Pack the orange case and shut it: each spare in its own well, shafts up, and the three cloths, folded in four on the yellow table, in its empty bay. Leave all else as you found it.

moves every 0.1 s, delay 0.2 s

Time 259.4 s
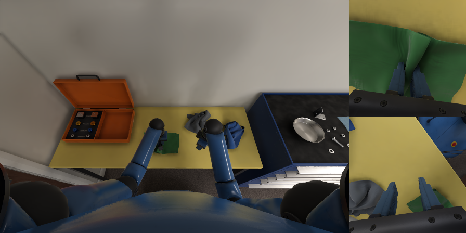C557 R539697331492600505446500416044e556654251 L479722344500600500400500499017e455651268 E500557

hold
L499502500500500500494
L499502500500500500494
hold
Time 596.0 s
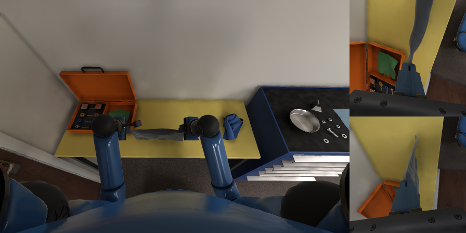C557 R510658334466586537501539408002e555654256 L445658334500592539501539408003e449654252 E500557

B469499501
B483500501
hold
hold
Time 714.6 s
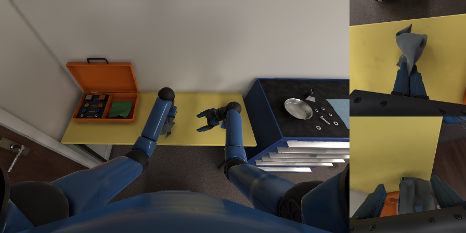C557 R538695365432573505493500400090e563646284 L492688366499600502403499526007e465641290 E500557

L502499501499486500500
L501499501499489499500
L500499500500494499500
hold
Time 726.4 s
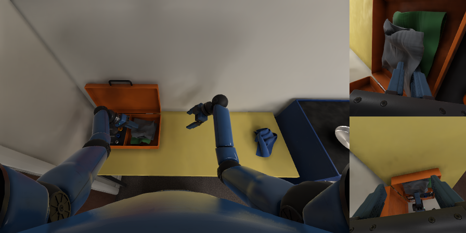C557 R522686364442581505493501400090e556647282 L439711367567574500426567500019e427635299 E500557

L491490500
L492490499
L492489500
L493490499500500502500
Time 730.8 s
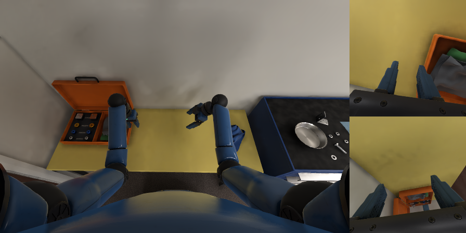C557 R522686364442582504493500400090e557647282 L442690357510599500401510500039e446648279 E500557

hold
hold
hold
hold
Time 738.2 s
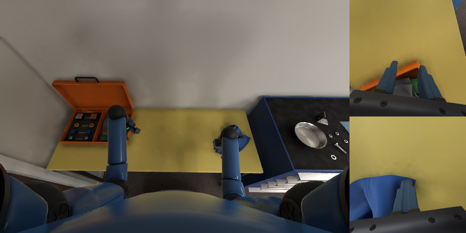C557 R570722331501600501400501499000e557654252 L438693343500600500438500422042e447652266 E500557

R475502497 L489499498500490500500
R475502497 L489499498500490500500
R475502498 L489500498500491500500
R476502498 L488500497500491500500
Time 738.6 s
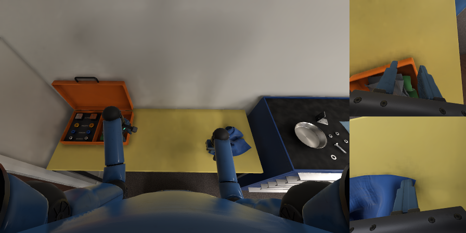C557 R558722330501600501400501499000e556654250 L432693342500600500452500412042e446652265 E500557

R476502498500499501500 L489500497500490500500
R475502499500498501500 L489500497500490501500
R475502499499498501500 L491500498500492501500
R475502499 L494500499500495500500
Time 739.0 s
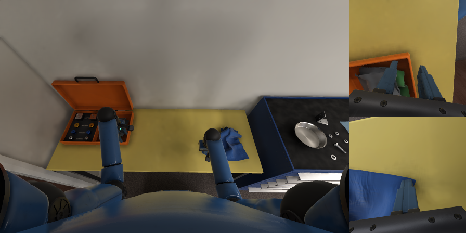C557 R547722329501600501400501499000e556654250 L427693340500600500466500406042e445652264 E500557

R475502500500499500500
R475502500500498500500
R476502499
R476502499500499501500
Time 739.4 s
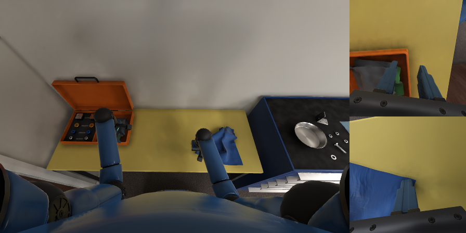C557 R538722329500600500400500497000e556654252 L424693340500600500474500403042e444652264 E500557

R475502500500498501500
R475502500
R476502500499499500500
R475502500499498500500
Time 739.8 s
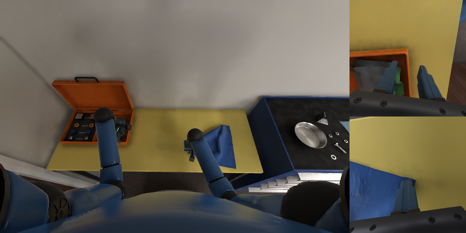C557 R526722330500600501400500494000e554653255 L424693340500600500474500403042e444652264 E500557

R475502499
R475502499500499501500
R476502499500498501500
R476502499
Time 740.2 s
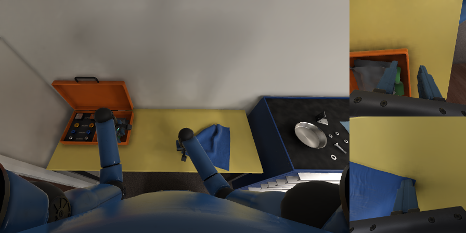C557 R515722330501600500400501492000e551653259 L424693340500600500474500403042e444652264 E500557

R475502500500499500500
R475502500
R475502500500498501500
R476502500
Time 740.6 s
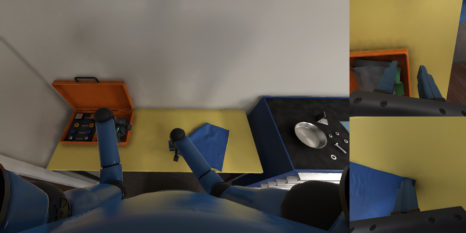C557 R505722330501600500401501490000e547652263 L424693340500600500474500403042e444652264 E500557

R476502500499499500500
R476502499499499500500
R475502499500498500500
R475502500
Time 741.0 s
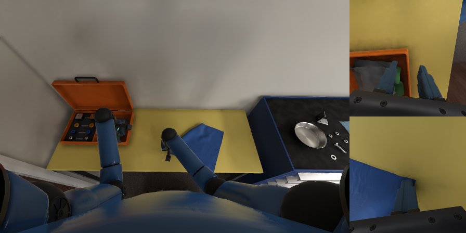C557 R494722330500600500401500488000e542651267 L424693340500600500474500403042e444652264 E500557

R476502500500499501500
R480502500500499501500
R485502499
R491502499500499500500
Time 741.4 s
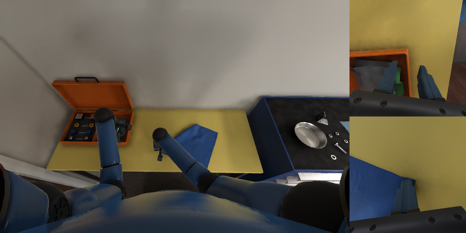C557 R483722330500600500401500486000e536648271 L424693340500600500474500403042e444652264 E500557

hold
hold
hold
R501496499499500500510 L502499500
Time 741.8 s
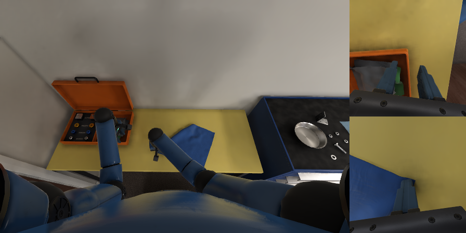C557 R479722330500600501401500485000e533647273 L424693340500600500474500403042e444652264 E500557

R502489499499500500509 L503500500
R503482499 L504500500
R504479499500499500514 L506500500
R510479497500496500500 L511500499500501500500
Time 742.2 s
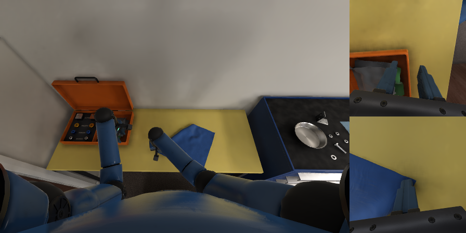C557 R480719330500600500401500485000e534647272 L425693339500600500474500403042e445652264 E500557

R518482493500493500512 L515501498500502500500
R525488490500490500500 L518502497500502500500
R530492489500487500517 L520503496500502500500
R531494489500486500500 L522503496500502500500
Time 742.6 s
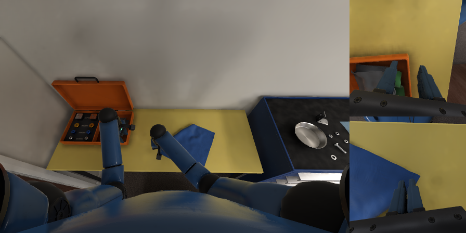C557 R484710328500600500402500479009e538649269 L429694339500600500472500404042e446652263 E500557

R531494488500487500506 L522503497500503500500
R531494488500487499500 L521503497
R531494489500487499506 L521503496500502499500
R531494489500487500500 L521503497500503499500
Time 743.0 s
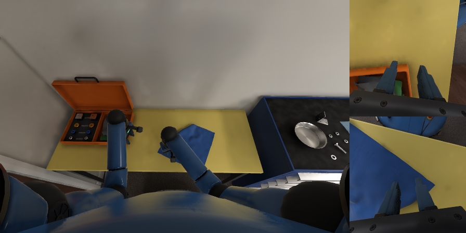C557 R497707323499600500408499460032e547652260 L439695338499600500469500405042e447653260 E500557

R530494488500487500504 L521503497500503500500
R529496489500487499500 L524504496500502500500
R528497490500487499500 L526506496500502500500
R526499491500487499500 L528507497500503500500
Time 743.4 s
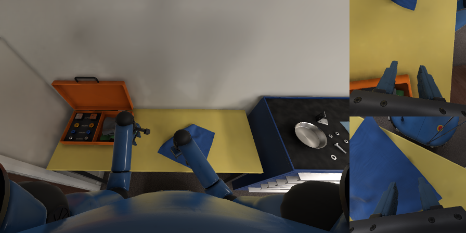C557 R510705319499600500417499444042e555654251 L447696337500600500466500406042e449653258 E500557

R524501491500487500500 L530508497500503499500
R523503492500488500500 L531508496500502499500
R523503492500488499500 L532509496500502500500
R523502492500488499500 L532509496500503500500
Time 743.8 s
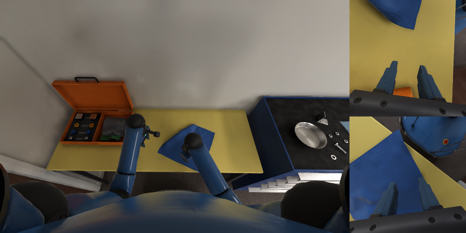C557 R523704314499600500432500427042e559653243 L461699335500600500462500408042e450653257 E500557

R522502493500489500500 L531508497
R520503493500490500500 L527507497500502499500
R517502495500491499500 L522506498500502499500
R512501496500493499500 L516504498
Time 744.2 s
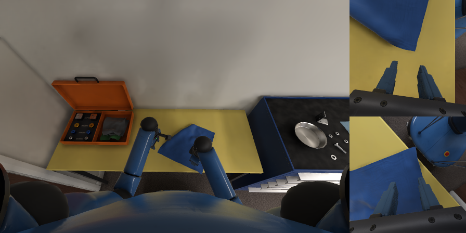C557 R533705311499600500446500416042e561653236 L475703333499600500459500409042e452653258 E500557

R508500497500496500500 L512503499500501500500
R504500498500498500500
L501500500
R500500500
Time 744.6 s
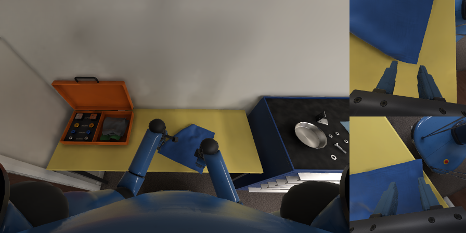C557 R538706309500600500456500410042e561652232 L482705333499600500457500410042e453653259 E500557

hold
R500501500500500500497 L500500500
R501505497 L502504499
R502509494500501500500 L503510498500501499496
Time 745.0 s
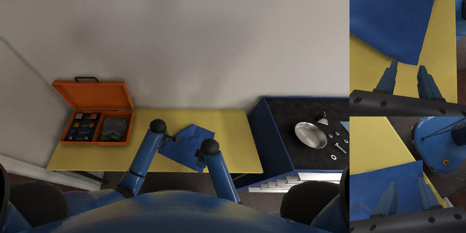C557 R539706309500600500457500410042e561652232 L483706333499600500456500410042e453653259 E500557

R503514493 L503515498
R503518494500501500500 L502517499
R502519496 L502519499
R500519498 L501519500
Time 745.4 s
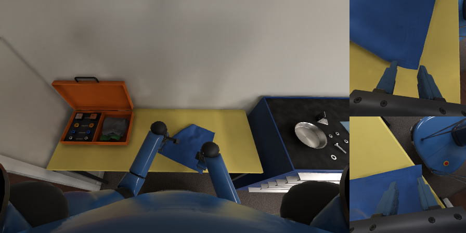C557 R540711306500600500456500410039e562652230 L484711332500600500456500410037e453653258 E500557

R500516500 L500516500
R500511500 L500511500
R500505500 L500505500
L500501500
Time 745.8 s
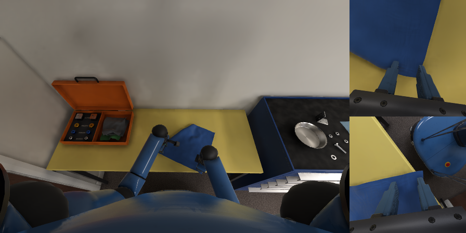C557 R541719306500600500455500411039e562651229 L484719332500600500456500410038e453653259 E500557

R500500500
hold
hold
R500502500 L500503500
R500505500 L500505500
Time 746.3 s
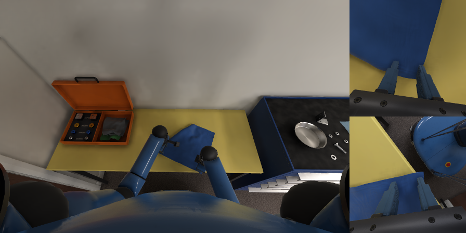C557 R540720306500600500455500411039e562651229 L484719332500600500456500410038e453653259 E500557

R500506500 L500506500
R500506500 L500506500
hold
R500503500500500500497
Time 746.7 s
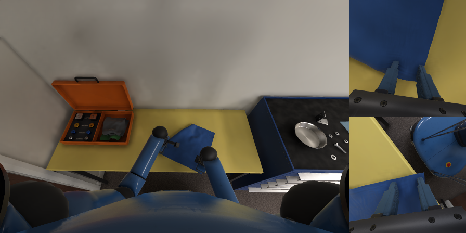C557 R540722306500600500455500411039e562651229 L484722332500600500456500410038e453653259 E500557

R500503500500500500496
R500503500500500500509
hold
hold
